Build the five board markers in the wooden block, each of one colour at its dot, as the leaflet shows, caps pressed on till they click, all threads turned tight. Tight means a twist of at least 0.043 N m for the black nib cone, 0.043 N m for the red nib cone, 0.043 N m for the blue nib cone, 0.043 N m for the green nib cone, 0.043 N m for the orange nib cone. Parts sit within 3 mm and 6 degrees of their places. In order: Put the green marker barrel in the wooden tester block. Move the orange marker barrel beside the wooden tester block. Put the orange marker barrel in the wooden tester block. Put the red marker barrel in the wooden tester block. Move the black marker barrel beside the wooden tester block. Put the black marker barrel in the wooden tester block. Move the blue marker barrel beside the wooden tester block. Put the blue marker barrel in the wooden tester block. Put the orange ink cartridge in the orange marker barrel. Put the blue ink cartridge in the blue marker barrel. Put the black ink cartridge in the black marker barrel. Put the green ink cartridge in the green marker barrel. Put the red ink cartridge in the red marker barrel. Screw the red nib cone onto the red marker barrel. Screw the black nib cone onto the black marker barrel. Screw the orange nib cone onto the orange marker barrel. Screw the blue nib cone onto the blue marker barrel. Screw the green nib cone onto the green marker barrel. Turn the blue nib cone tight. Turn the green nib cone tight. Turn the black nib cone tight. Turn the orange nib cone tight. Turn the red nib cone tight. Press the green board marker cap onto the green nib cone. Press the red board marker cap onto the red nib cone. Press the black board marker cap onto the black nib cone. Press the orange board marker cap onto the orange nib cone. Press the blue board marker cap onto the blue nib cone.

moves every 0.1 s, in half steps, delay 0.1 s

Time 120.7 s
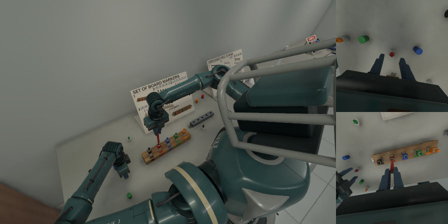C545 R486656365500600500582500558010e556589394 L446686330500600500442500582042e440616256

R500518502 L502548498
R500522500 L502554500502500500476
R500530500 L500548500
R500542500 L500532500500500500500
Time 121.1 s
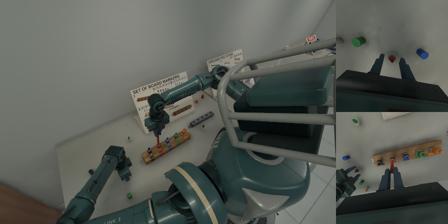C545 R486659365498600498582503557010e556590395 L446695330500600501443499582042e440619257

R500560500 L500514500
R502574500e490534500
R500564500e491526498
R500548500
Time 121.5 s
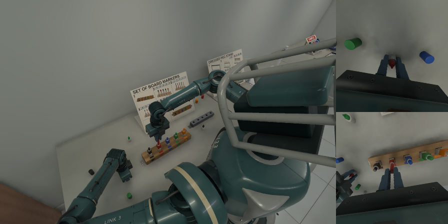C545 R487671365498600498582503558010e555596396 L446699330500600501443499582021e439620258

R500530500
R500516500
hold
hold
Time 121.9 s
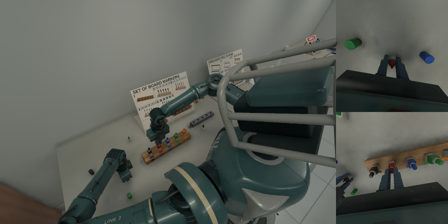C545 R487678365498600498582503558010e554600395 L446699330500600501443499582021e439620258

R500502502500500500532 L500502500
hold
R498500500
R500496500 L500498500
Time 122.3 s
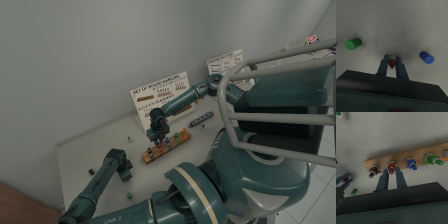C545 R487679365498600498582503558024e554600396 L446699330500600501443499582021e439620258

R502484502 L500484500
R512472508500498500500 L505460505
R540468525500490500500 L518430519500504500500e496480509
R570472545500480500500 L536408536500508500500
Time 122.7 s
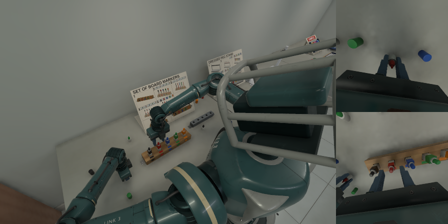C545 R487676366498600498581503558042e555598396 L447695330500600501443499582021e439619257

R591480559502474500500 L556404554500510500500
R598490564502470498500 L570414566500510500500
R601500566502470498500 L578428574500510500500
R603504567500470498500e603490545 L583440579498510500500
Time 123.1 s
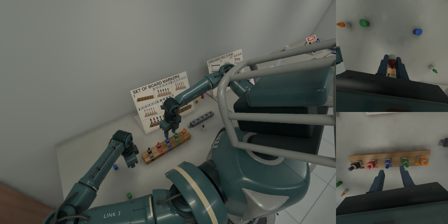C545 R505671377498600499570502571042e572593408 L457676340500600502448499586021e437616266

R603508567500468498500 L588452585498510500500
R601510566502468498500 L588466586500510500500e511490626
R601514566502468498500 L586492583502508498500e522494620
R600516564502470498500 L573516571500506498500
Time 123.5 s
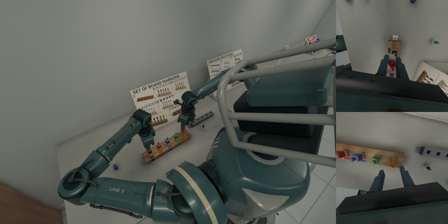C545 R527672391498600499552502586042e595592416 L476665357500600501455499589021e437614292

R600524564502470498500 L548528546500504500500
R596530563502470498500e602518500 L520530520502502500500
R584542553500472498500e585520495 L505520505
R570552543500474498500
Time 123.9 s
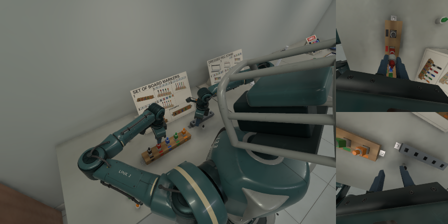C545 R548677405499600500531500595042e618596418 L487670367500600500458500591021e442616307

R544548528500482498500
R517534513502490500500
R503518504
hold
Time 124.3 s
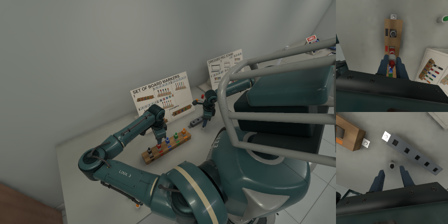C545 R558687411499600500518501598042e627601417 L488671367500600501458499591021e442617307

R500500500500500500500
hold
hold
R500514500 L500510500
R500530500 L500520500498500500500
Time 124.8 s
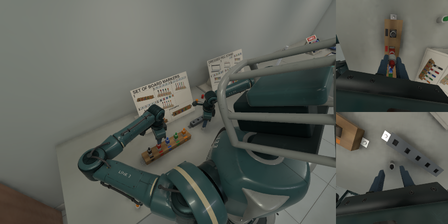C545 R558687411499600500517500598042e627601417 L487671367500600501458499591021e442617307

R500546500 L500526500
R500554500500500500477 L500524500
R500546498 L500520500
R500532500 L500514500500506500500
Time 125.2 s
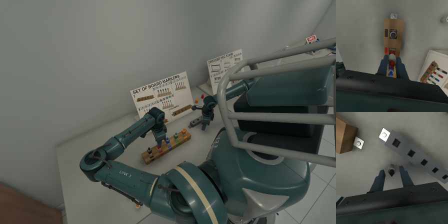C545 R558697411500600500517500598035e625605418 L487676367500600500458500591021e442619307

R502516500 L500506500500532500500
L500502500500564500500
L500504500500592500500
L500502500500606500500
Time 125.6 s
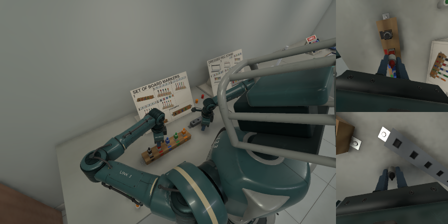C545 R558700411499600500517500598021e623607418 L487677367500600500489500599021e442620307

L500502500500610500500e498490498
L500504500500614500500
L500502500500614500500
L498502500500612500500
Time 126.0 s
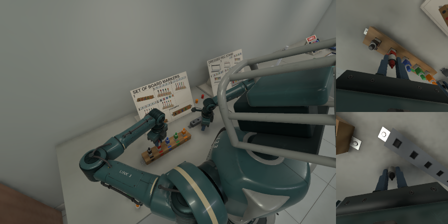C545 R558700411499600500517500598021e623607418 L487677367500600501565499576021e442618307

L498504500500612498500e497490496
L500502500500612500500
L500502500500614500500
L500502500500612500500
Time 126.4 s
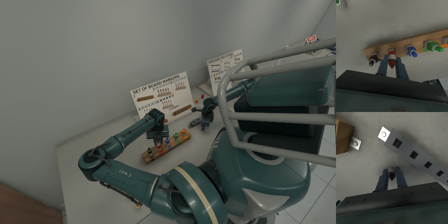C545 R558700411499600500517500598021e623607418 L487677367500600501600500505021e442617307

L498502500500614500500
L498502500500614500500e500490502
L498502500500614500500
L500502500500614500500
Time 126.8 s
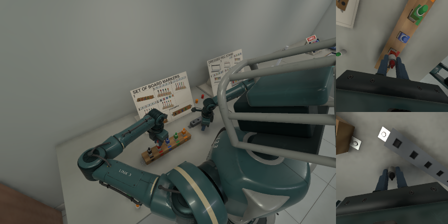C545 R558700411499600500517500598021e624607418 L487677367501600501570500429021e442616307

L500502500500614500500
L500502502500614500500
L498502502500612500500e501490504
Re498494500 L500502500500614500500
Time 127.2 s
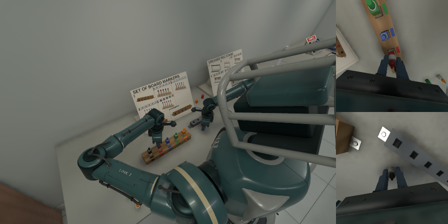C545 R558700411499600500517500598021e623607418 L487677367501600501495501400021e442615307

L500502500500614500500
L500502500500612500500
L500502502500614500500
L500502502500614500500
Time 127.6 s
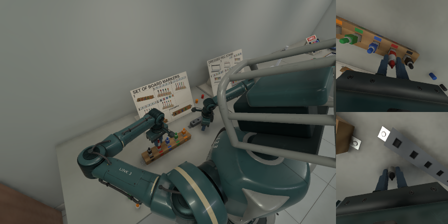C545 R558700411499600500517500598021e623606418 L487677367501600500423501436021e442614307

L500502500500614500500e500494502
L500502500500612500500
L500502500500600500500
L498502500500582500500
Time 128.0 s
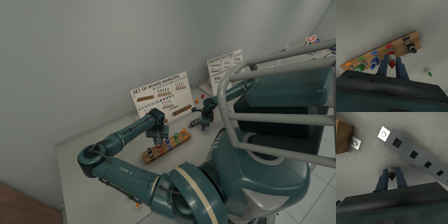C545 R558700411499600500517500598021e623606418 L487677367500600500401500512021e442613308

L498502500500550500500
hold
hold
hold
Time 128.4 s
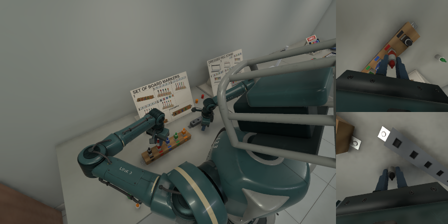C545 R558700411499600500517500598021e623606418 L487677367500600500409500541021e442613308

R500484498 L500502500500500500521
R493460495 L500500500
R475426485500498500500
R453406470500494500500 L500496500
R432406456500492500500 L500482500
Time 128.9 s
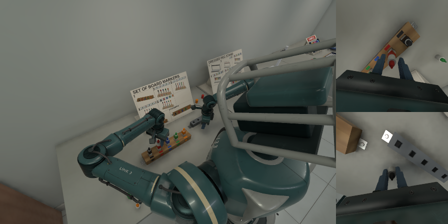C545 R556692410499600500517500599021e623603418 L487677367500600500409500541040e442613308

R416418445500492498500e418452500 L500468498500498500500
R406432437500490498500e399460495 L493456477502488498500
R399440434500490500500e394466488 L487454454503472495500
R397450431498490500500e390476481 L480472429506442489500
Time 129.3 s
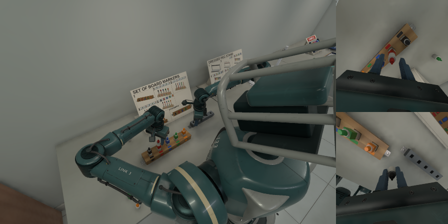C545 R539674399500600500510500599021e608593418 L487671366501600501408500538042e441610305

R394458429498490500500e391480473 L477492417507416482500
R390466428500490500500 L476504409504402477500
R390472428500490502500 L476508411501402475500e498508358
R388478426500490502500 L479512412497400472500e514506356
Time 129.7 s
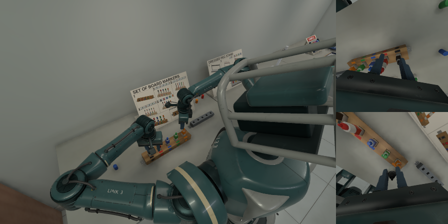C545 R516664384501600499503501600021e584589412 L482668349510599508402511485042e436610281

R388486426500490502500 L479512412494400471500e531506355
R390498426500490502500 L479514412490404469500
R390510428498492500500 L479516412487404466500
R400530436500492502500 L477518415485406464500
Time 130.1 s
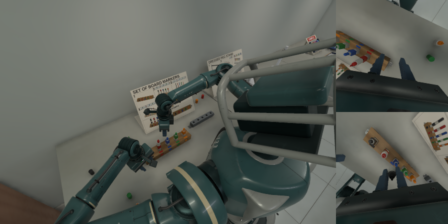C545 R492661368500600499496501600021e560591399 L477671330523596516441527424042e442612250

R416548447500494502500 L477520415482408463500
R449550469500496502500 L479524414480408461500e581490403
R478542490 L477528415476410460500e578490419
R495524503 L478536421476422462500e566488440
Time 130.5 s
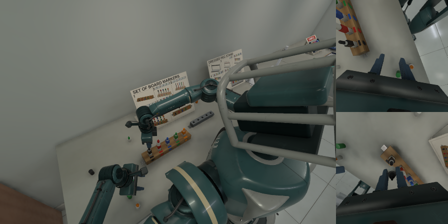C545 R475669356501600499491501600021e544600384 L472675312535590525511522403042e457609225

R498510502 L482544428479438467500e548486462
L488542451488464480500
L493532477494486491500
L497518495
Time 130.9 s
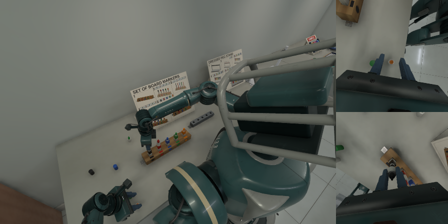C545 R474672356500600499491501600021e544602383 L467683298543585531557501418042e468607216

hold
hold
hold
hold
R500508500 L502516500
